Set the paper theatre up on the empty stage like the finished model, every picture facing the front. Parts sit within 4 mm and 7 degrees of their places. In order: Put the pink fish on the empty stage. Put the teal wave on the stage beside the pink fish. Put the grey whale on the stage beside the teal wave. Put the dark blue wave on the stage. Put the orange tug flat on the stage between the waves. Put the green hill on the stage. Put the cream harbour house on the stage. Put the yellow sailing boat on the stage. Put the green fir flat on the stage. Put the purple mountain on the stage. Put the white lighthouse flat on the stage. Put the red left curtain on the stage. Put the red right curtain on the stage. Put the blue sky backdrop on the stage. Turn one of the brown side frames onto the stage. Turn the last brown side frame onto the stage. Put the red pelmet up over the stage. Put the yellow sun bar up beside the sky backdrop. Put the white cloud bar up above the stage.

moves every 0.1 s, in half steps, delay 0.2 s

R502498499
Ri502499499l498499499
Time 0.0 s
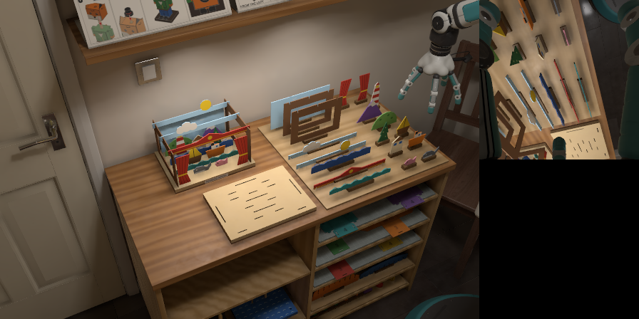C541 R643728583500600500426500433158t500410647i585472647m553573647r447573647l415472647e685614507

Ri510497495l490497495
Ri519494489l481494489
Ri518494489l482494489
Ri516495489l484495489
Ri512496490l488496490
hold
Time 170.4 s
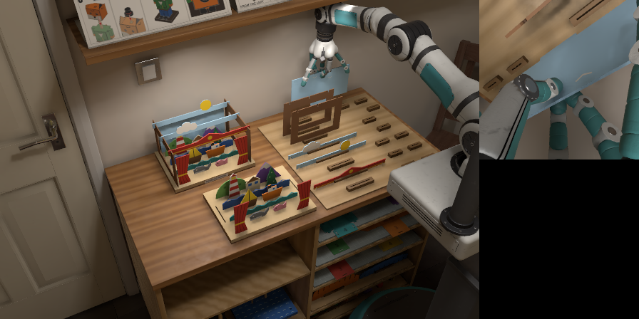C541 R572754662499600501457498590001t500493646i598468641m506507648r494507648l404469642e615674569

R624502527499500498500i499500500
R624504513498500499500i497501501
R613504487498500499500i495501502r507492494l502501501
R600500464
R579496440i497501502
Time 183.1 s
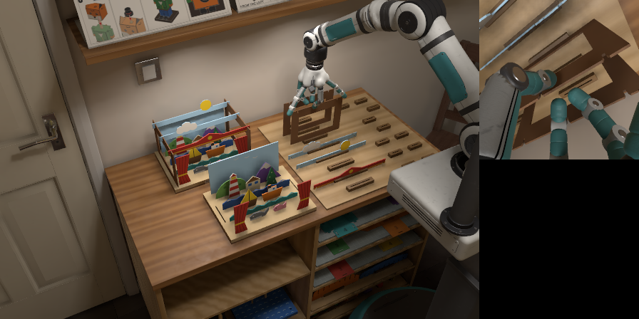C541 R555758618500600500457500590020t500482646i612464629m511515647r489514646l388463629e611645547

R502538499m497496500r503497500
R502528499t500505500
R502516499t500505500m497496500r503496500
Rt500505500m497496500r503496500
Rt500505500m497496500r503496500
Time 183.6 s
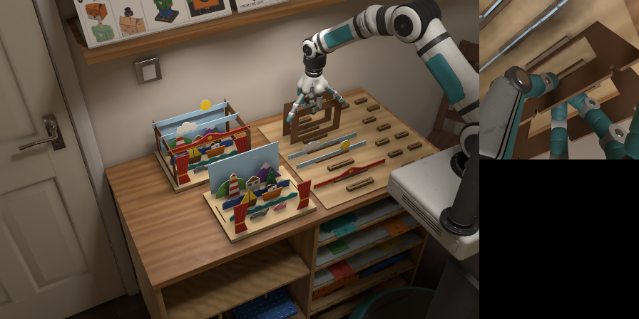C541 R555766618500600500457500590013t500486646i612464629m508511647r491512646l388463629e609649550

Rt500505500m497495500r503496500
Rt500505500m495494502r504496500
Rt500499500m498498500r505494502
R504490499t500503498m496496496
R503480497t500507496i499500501m494493493r505495495l502501502
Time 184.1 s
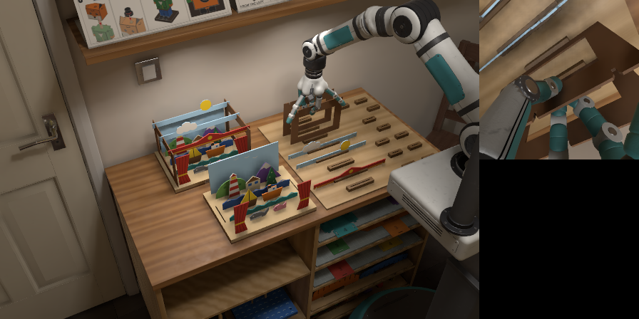C541 R555767618500600500457500590004t500492647i612464629m506508650r493508648l388463629e609649550

R501464498t500511494i497501503m492491492r507493490l504501504
R500452494500498500500t500512493i495501505m492491492r507492489l506502505
R494436477500492500500i494502505r507492492l506502505
R485426454500482500500t500510494i494502505r507492493l506502505
R474424430500470500500i494502505l506502505
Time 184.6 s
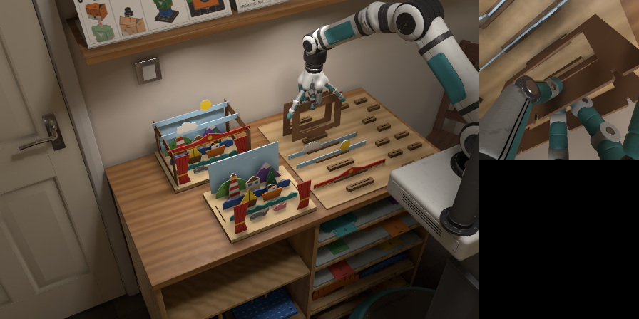C541 R555760617500600500456500590001t500493647i610464631m506506648r493507648l391464632e610646548

R466428410498462501500t500509495i494502504l506502504
R458436402499456502500i494502504l506502504
R451442400501450502500i494502504l506502504
R443450402500446500500i493502504l507502504
R437454403498446501500
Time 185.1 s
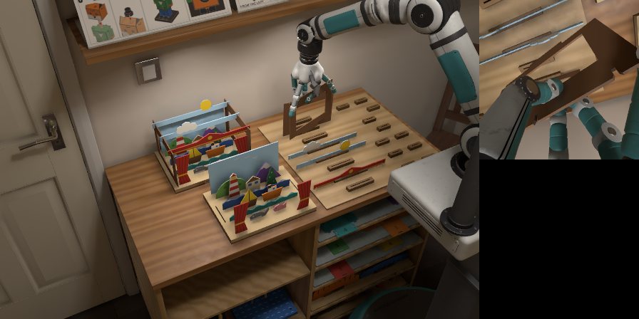C541 R546741597499600500431499573001t500493646i601467638m506507648r493508647l400467639e613633533

R430460405499444502500i493502504m493490494l507502504
R425462409501444502500i494502503l506502503
R421466412501444502500
R417468413499444502500
R415474412499446502500
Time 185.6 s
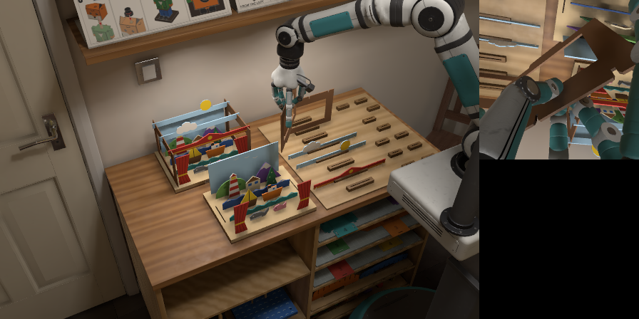C541 R527729571498600500404498528001t500493646i592470643m506507648r494508647l408470644e610630521

R415480412501448502500
R417486411501452502500
R416490409499456502500
R418498409499464502500
R418506409501474502500
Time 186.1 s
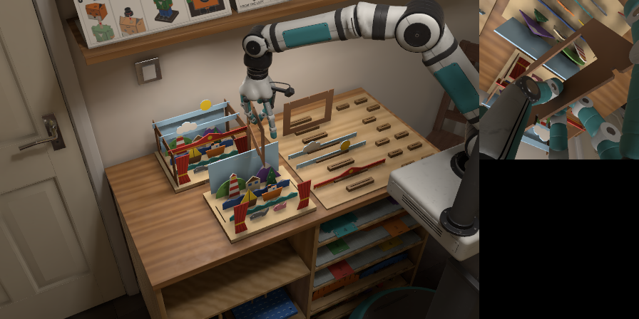C541 R503723546497600499403497477001t500493646i590471644m506507648r494508647l411471645e598635514

R420520408501486502500
R428536412
R443556429
R461574449
R482594474
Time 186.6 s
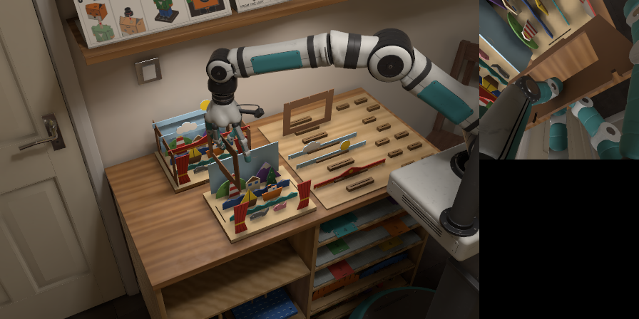C541 R479727521497600499410497457001t500492647i590471644m506506648r494507647l411471645e581651506

R498604492
R509596504
R515580508
R513558509
R507538504500500500500
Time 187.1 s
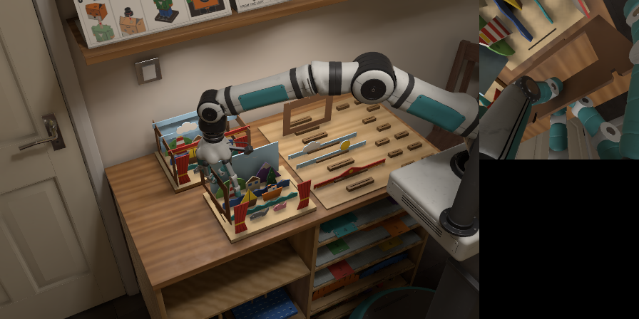C541 R474753515497600499410497457001t500492647i590471644m506506648r494507647l411471645e574663504

R504518501
hold
hold
hold
hold
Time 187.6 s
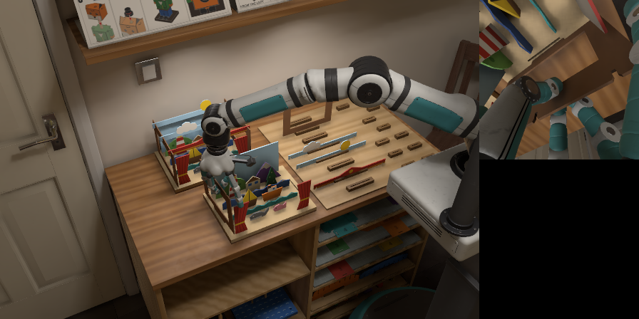C541 R475763516497600498410497457001t500492647i590471644m506506648r494507647l411471645e573665505

R511496503504504505500
R516496506507508509500
R513496503
R506500498
hold
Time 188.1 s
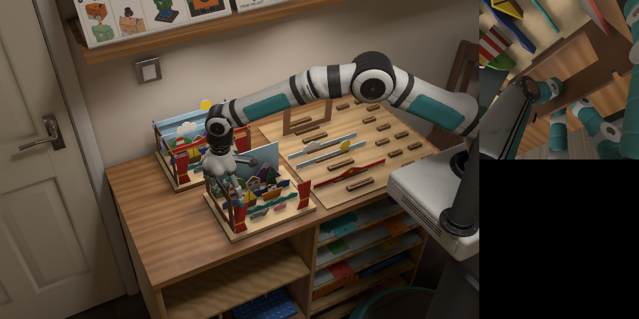C541 R476763517494600501409495460001t500492647i590471644m506506648r494507647l411471645e575661504

hold
hold
Ri499500501r508492493
R504498499
hold
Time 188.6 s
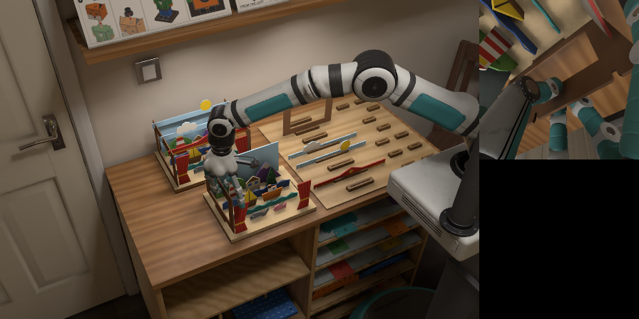C541 R477763517493600501408495460001t500492647i590471644m506506648r494507647l411471645e575661504

Rr506492494
hold
hold
R504500499
R504504499
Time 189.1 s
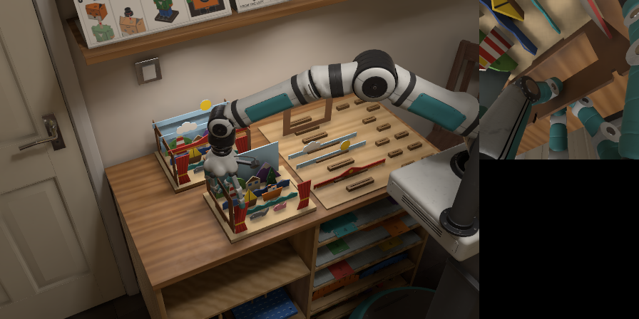C541 R477763517493600501408495460001t500492647i589471645m506506648r494507647l411471645e575661504

R504508501
R502508499
R502508499
R502508499500502500500
R504508499r508492494
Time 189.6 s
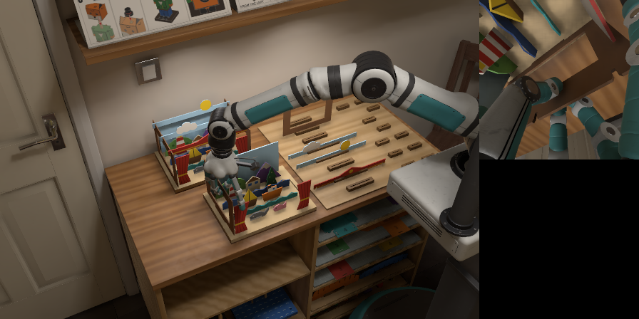C541 R477766517493600501408495460001t500492647i589471645m506506648r494507647l411471645e574662504

R504506499
hold
Rr507492494
hold
Rt500508495m494492494r506493495
Rt500504498m497496498r503497498
Rt500499500m500500499r500501500
Rm500501500
Rt500499500m501501500r500501500
Rr500501500
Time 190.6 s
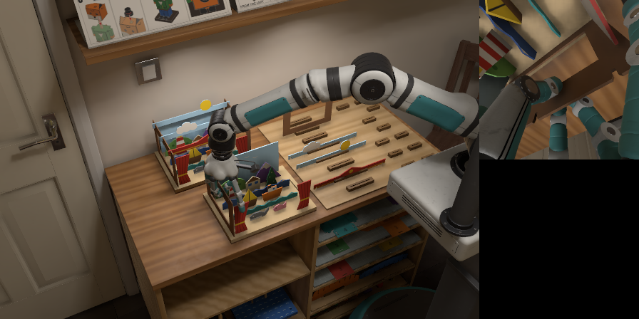C541 R477767517494600501408495461003t500491647i589471645m506507648r493508647l411471645e574663504

Rt500498499m501501499r499501499
Rt500494499i504499498m503505499r497504499l496499498
Rt500490499i513496492m505508499r496506499l488496493
Rt500493500i516495490m503506499l487496492
Ri515495490r499503500l487496492
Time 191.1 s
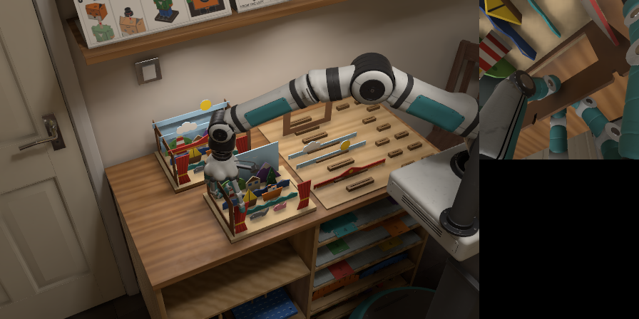C541 R477768517494600501408495461010t500487646i591470645m508510647r491510646l409470644e574663504

Ri511497492l489497492
R502496499i508497493l492497494
R502482499i506498495l493498494
R504464499l495498496
R507444504l496499497
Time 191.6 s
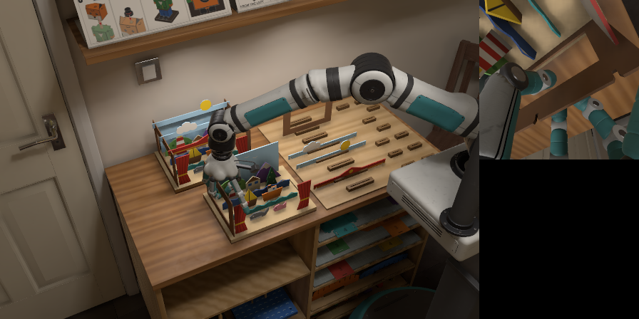C541 R477767517494600501408495461020t500482646i609464632m511514647r489514646l392465633e574663504

R512432513
R527432536
R547442564
R561452585500508500500
R571462596498522499500
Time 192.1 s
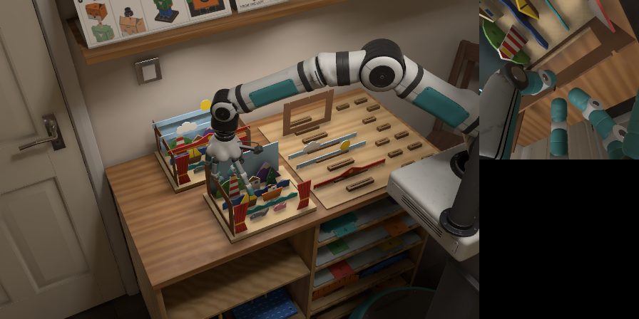C541 R481752523493600502408494461020t500482646i612463629m511515647r490514646l387463629e579655506

R578476599498532499500
R582488600499538498500
R582496600499544498500
R581500602499548498500
R575502604499548498500
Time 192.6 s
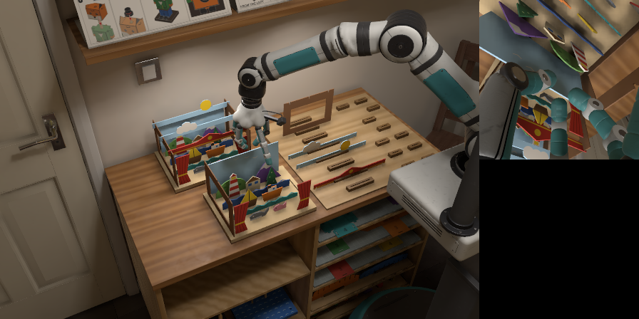C541 R501745550494600501401494487020t500482646i612463629m511515647r490514646l387463629e592642516

R572504607499550498500
R570506609497552497500
R570508609497554497500
R570510607499554498500
R572510607499552498500
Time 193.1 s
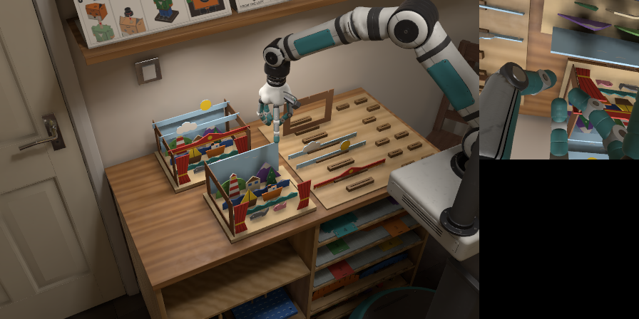C541 R521747580497600501406497535020t500482646i612463629m511515647r490514646l387463629e600639527

R570510607499550498500
R570510607499548498500
R570512607499546498500
R568514608499542498500
R561518597500534500500
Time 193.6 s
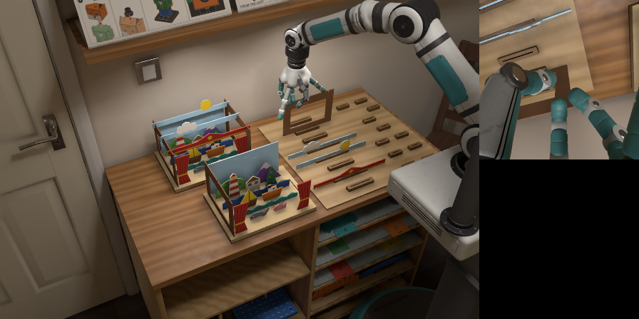C541 R540750610499600500434499575020t500482646i612463629m511515647r490514646l387463629e605644541

R554520580500526500500
R542522559502518499500
R527522538502508499500
R513514517
R505504505
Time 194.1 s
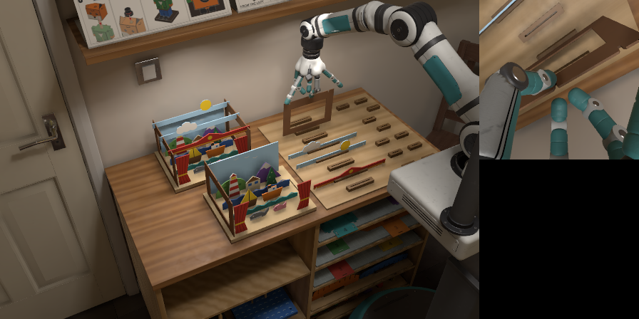C541 R554756632500600500456500590020t500482646i612463629m511515647r490514646l387463629e609654555

R502498499
hold
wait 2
R502520499t500502500m499498500r501499500
R504540499t500505500m497496500r503496500
R504540499
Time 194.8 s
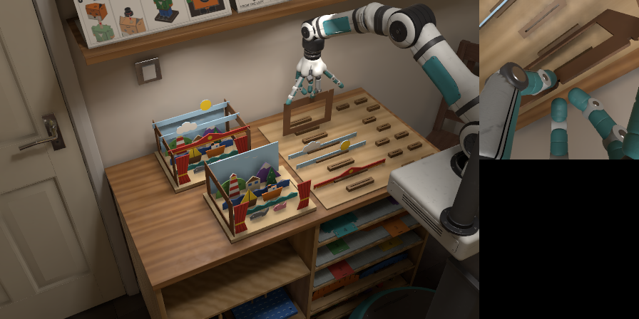C541 R555758634500600500456500590020t500482646i612463629m511515647r490514646l387463629e609656556

R501530498t500505500m497496500r503496500
R501516498t500505500m497496500r503496500
Rt500505500m497496500r503496500
R504500499t500505500m496495500r503496500
Rt500505500m495494501r504495500
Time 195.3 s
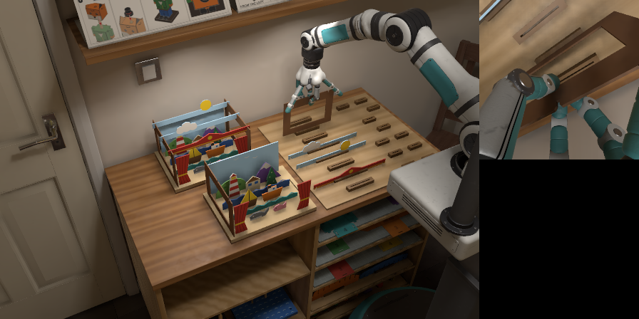C541 R555767634500600500456500590009t500488647i612463629m508510647r493510647l387463629e608660558

Rt500500499m495495502r505494502
R504496499t500503498m497496497r503497498
R504490499t500507495i496501503m495494492r505494493l503501503
R502480499t500511494i494502505m493492490r507492490l506502505
R501466498t500511494i494502505m494493493r505493493l506502505
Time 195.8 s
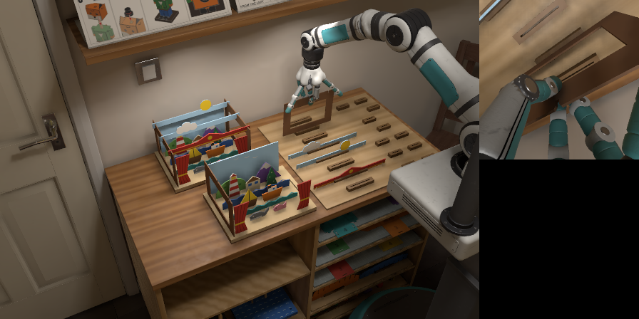C541 R555767634500600500456500590003t500490647i612463629m506507651r494507651l387463629e608660558

R502456493i494502505m494491494r506492494l506502505
R502448477500486500500i494502505l506502505
R500446454500470500500i494502504l506502505
R494456433501456502500i494502504r505491494l506502504
R492470419501446502500t500509495i494502504l505502503
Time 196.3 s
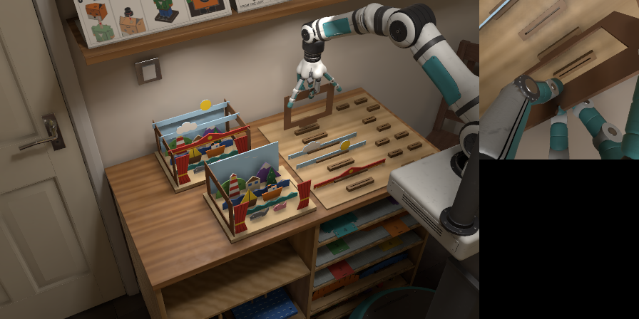C541 R555758632500600500452500588001t500493646i604466636m505507647r495507647l395466636e610654555

R489484416501442502500i494502504m495490494
R490490420500440500500i493502504l505502503
R490494426500440500500i494502503l506502503
R490496428499442502500
R490496426499442502500t500510494i496502502r504491495l505501502
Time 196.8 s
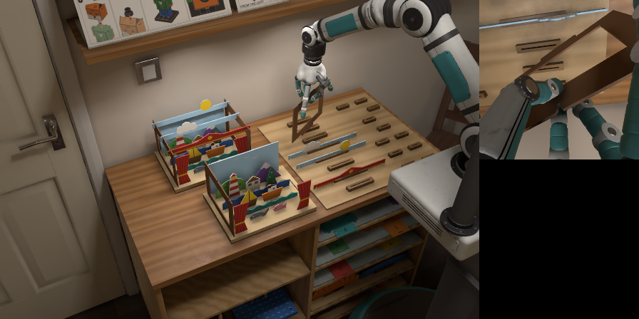C541 R552751611499600501415498553001t500493646i595469642m505507647r495507647l402469641e612640542

R488494427501442502500l504501502
R485496423501442502500
R486500419500440500500
R482506414500440500500
R480510406499444502500
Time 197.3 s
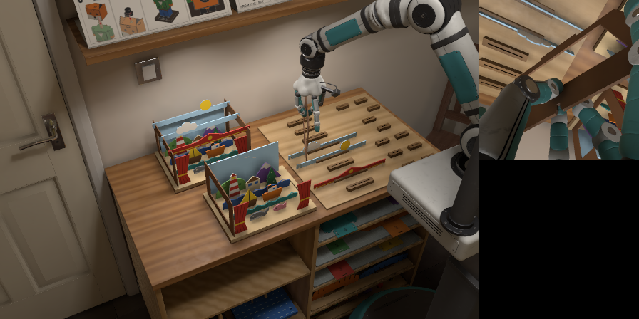C541 R548750590497600500400497500001t500493646i590471645m505507647r495507648l410471644e613633532

R478514398499462502500
R477518396500480500500
R481528412500490500500t500511494m496491495
R486536435
R494538464
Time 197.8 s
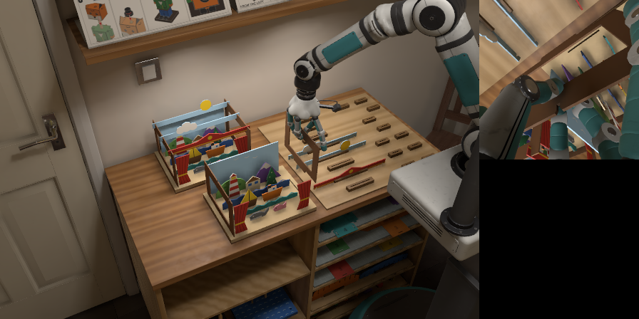C541 R541754564497600499409497458001t500493646i590471645m505507647r495507648l410471645e611629521

R500532485
R501516496
Rt500511493m496490494r503491495
hold
R504498499
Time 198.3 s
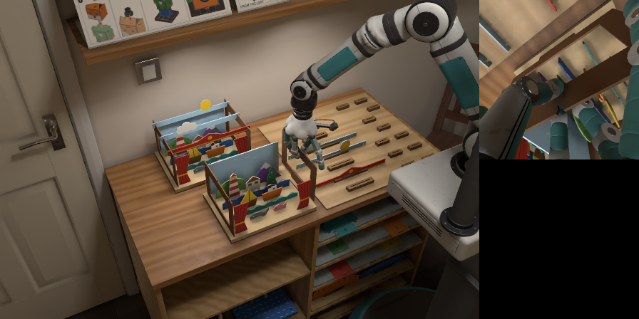C541 R538763554497600499410497457001t500494646i590471645m505508648r495508648l410471645e607631519

hold
R497500497498500501500
R493502496497498503500
R497504497497498503500
R501502498
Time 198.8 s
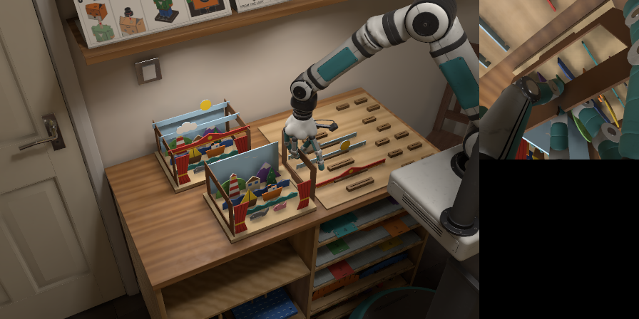C541 R538763554497600498410496457001t500494646i590471645m505508648r495508648l410471645e606631520

Rt500512492m497490494r502491495
hold
hold
hold
hold
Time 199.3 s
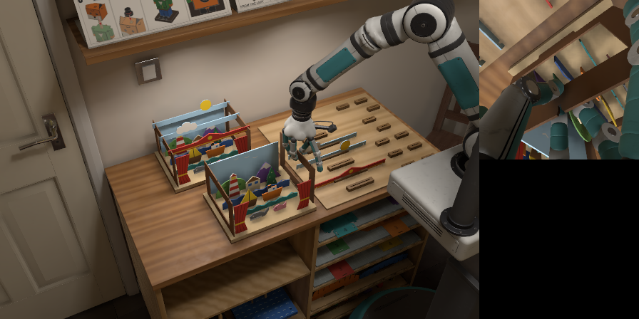C541 R537764554495600497410494456001t500494645i590471645m505508648r494508648l410471645e606632520

hold
hold
R504496499498500507500
R504496501496500514500
hold
R504500501
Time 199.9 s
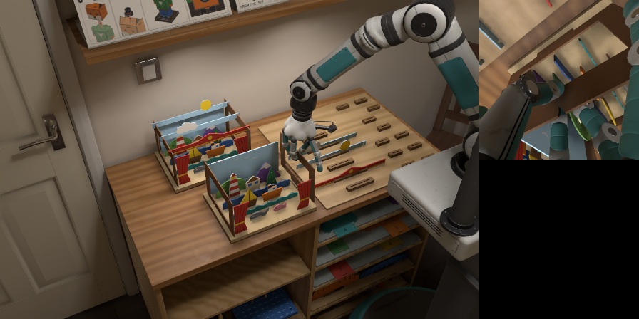C541 R537764553493600496410492456001t500495645i590471645m505508648r494508648l410471645e606632520

Rm498490495r502491496
hold
hold
hold
hold
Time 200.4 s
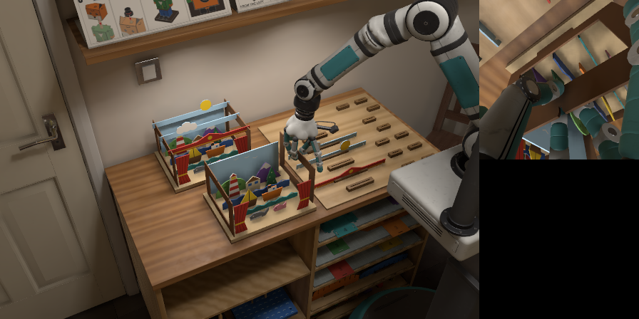C541 R537764554489599495411488456001t500495645i590471645m505508648r494508648l410471645e607631521

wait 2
R501500498
R497502497
R493504498
R494504500
R502498499
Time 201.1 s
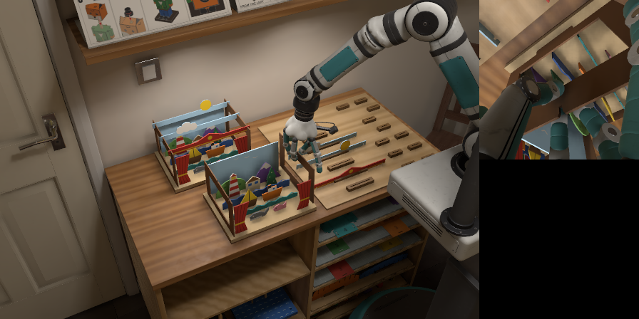C541 R536765554490599495411488456001t500495645i590471645m505508648r494508648l410471645e607631521

hold
hold
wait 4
R504496499
R504492499
R509492502500502506500
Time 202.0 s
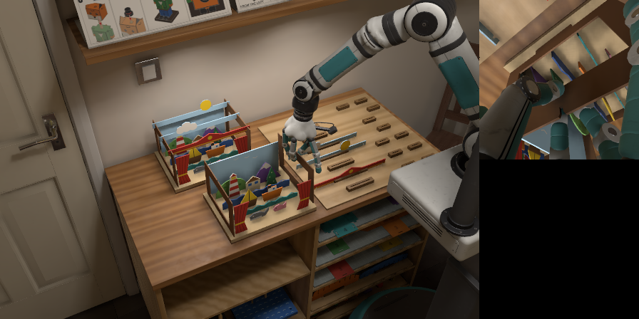C541 R536765553490599495411488456001t500495645i590471645m505508648r495509648l410471645e606632521

R515494502497504513500
R513498501499504511500
R504500499
hold
R502500499
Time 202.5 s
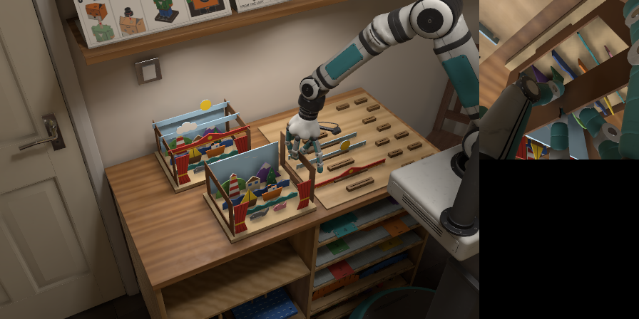C541 R538764554483598494411482459001t500495645i590471645m505508648r495509648l410471645e610630521

hold
hold
hold
hold
hold
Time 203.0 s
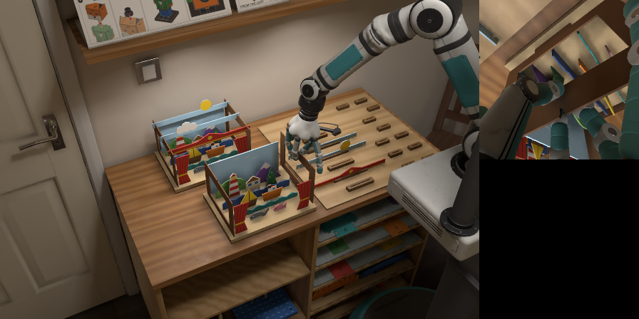C541 R538765554483598494411482459001t500495645i590471645m505508648r495509648l410471645e609630521

R502496499499500502500
hold
R504496499499500502500
hold
hold
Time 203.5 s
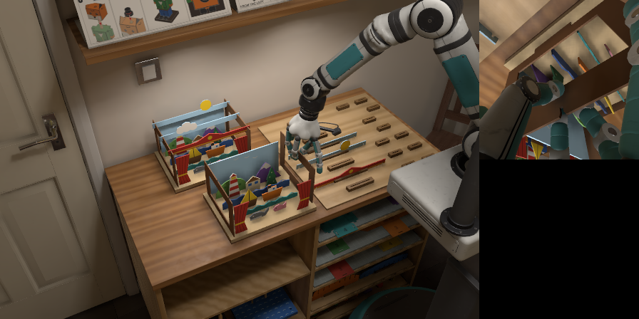C541 R538764554482598494411481459001t500495645i590471645m505508648r495509648l410471645e610630521

hold
hold
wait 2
Rm499490496r501490495
R502500499
R502504499
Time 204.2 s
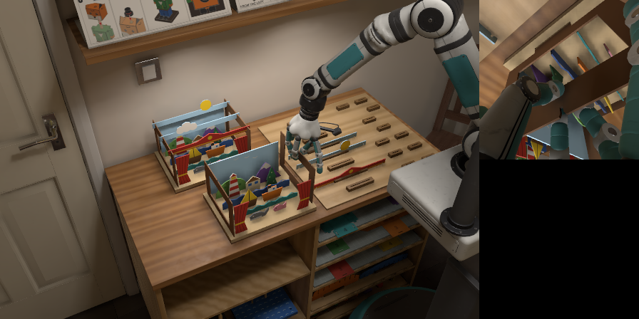C541 R538764554482598493411480459001t500495645i590471645m506508648r495509648l410471645e610630521

R502506499
R504508499
R502498499
R504496499
hold
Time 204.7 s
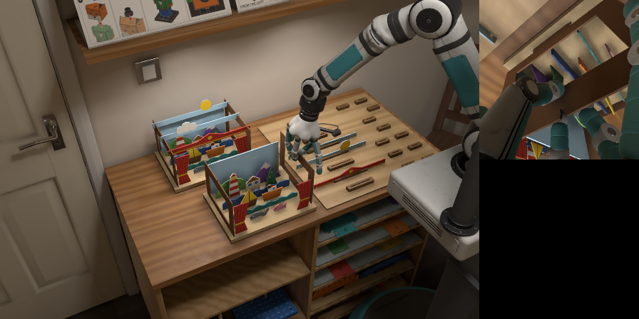C541 R537765554481598493411480459001t500495645i590471645m505509648r494509648l410471645e609630521

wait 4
R504496499
R502494499
R502494499498498501500
R501496498496496501500
R502498499496498501500m498490494
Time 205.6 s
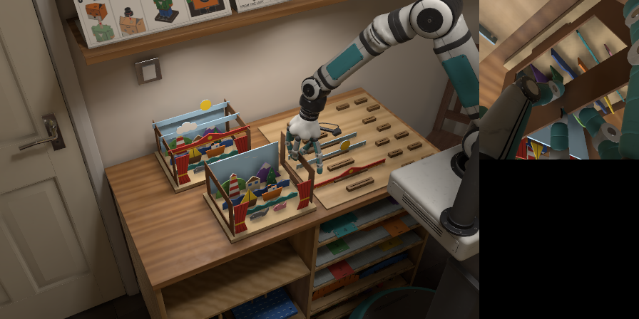C541 R538765554482598493411480459001t500495645i590471645m506509649r494509648l410471645e610630521

R502498499
hold
hold
hold
hold
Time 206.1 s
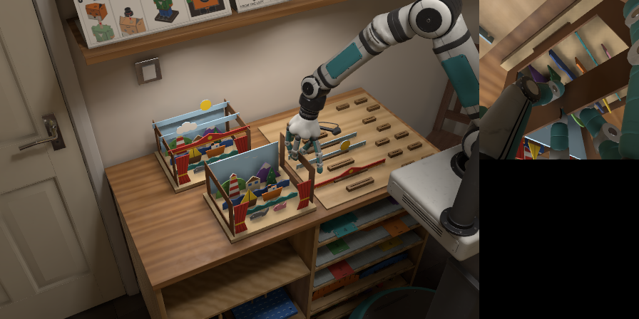C541 R537765554481598491412479458001t500495645i590471645m506509648r494509648l410471645e609630522

hold
R504498499502500501500
hold
R504496499502500501500
hold
hold
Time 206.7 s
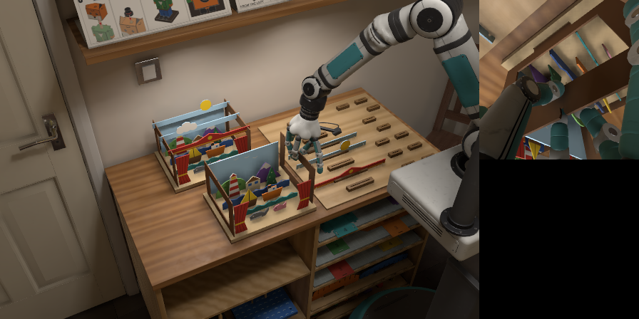C541 R538765554481598492412479458001t500495645i590471645m506509648r494509648l410471645e610630521

hold
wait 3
R502502499
R502506499
R502508499
R502508499
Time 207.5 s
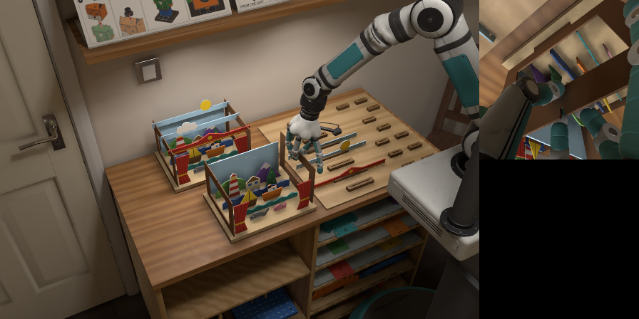C541 R538765554481598492412479458001t500495645i590471645m506509648r494509648l410471645e610630521

R504508499
R504508499
R504510499
hold
hold
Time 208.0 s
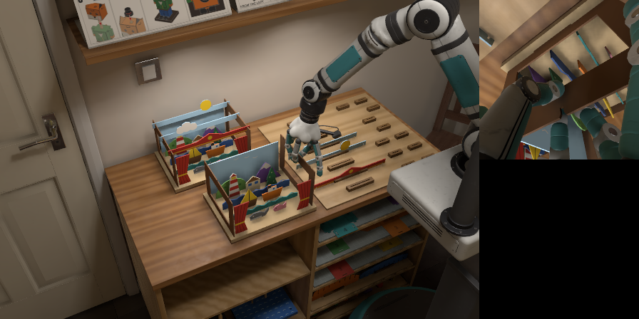C541 R538768554481598492412479458001t500495645i590471645m506509648r494509648l410471645e608631522

R501500498
hold
R504500499t500510494m497491496r502492496
R504500499t500505497m499495498r501496498
Rt500499500m501500500r499500500
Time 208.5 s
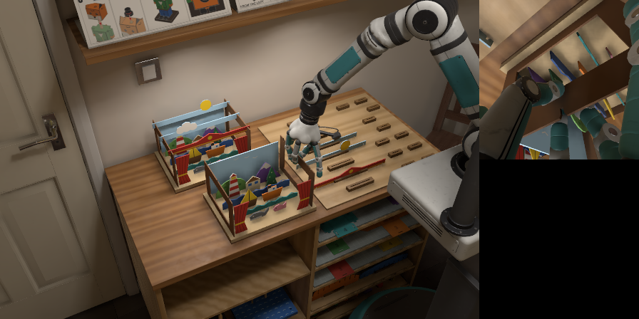C541 R538769554481598492412479458001t500495645i590471645m506509648r494509648l410471645e608631522

hold
Rt500499500m501500500r499500500
Rt500499500m501501500r499501500
Rt500498500
Rt500494500i503499499m503504499r497504499l497499499
Rt500489501i512496493m504505499r496505499l488496493
Rt500491501i513496492m503504499r497504499l485495491
Ri513496492m502502499r498502499l487496492
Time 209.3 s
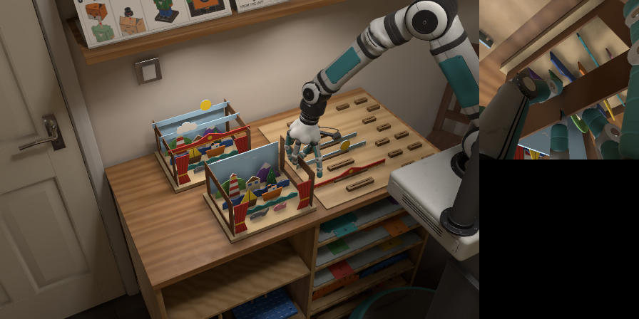C541 R538769554481598492412479458007t500492645i590471645m507511648r492511648l410471645e608632523

Ri512496491l488496491
Ri510496492l491497493
R502486499l495498496
R502468499i504498496l496499496
R506448500500504500500
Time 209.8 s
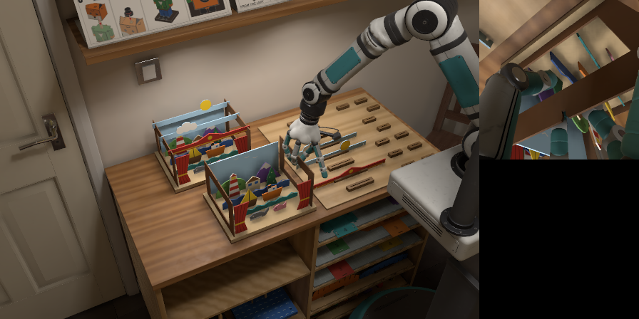C541 R538769554481598492412479458019t500483646i608465633m510514646r490515647l392465633e608632522

R511434501500508500500l497499497
R526432505499518498500i501500499l498499498
R551438513498534494500
R571460522496548493500l497499497
R582486525496556493500
